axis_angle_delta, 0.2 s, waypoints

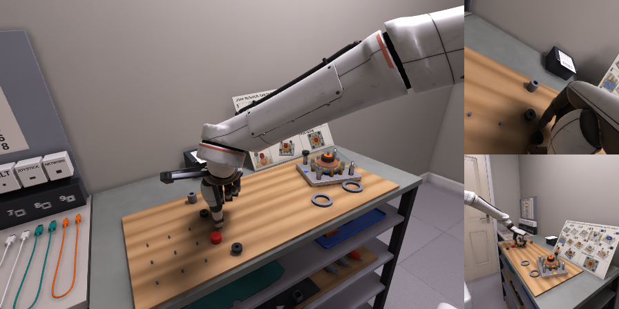R 644 124 831, 0 0 -100, 87 -50 0, 20, tips 22 38 177, 22 96 178, 9 62 105, -14 57 94, -30 56 85. Base. Camera 187 414 1257, 71 -56 -42, -65 -76 -8

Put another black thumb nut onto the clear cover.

position: 0.0 0.0 -0.1; rotation: -0.73 -0.56 -0.39 0.1; gripper: 1.3; thumb: 0.0 0.8 0.0; index: 0.0 -0.7 0.0; middle: 0.0 0.1 0.0; ring: 0.0 0.0 0.0; little: 0.0 -0.1 0.0
base: 0.0 0.0 0.0
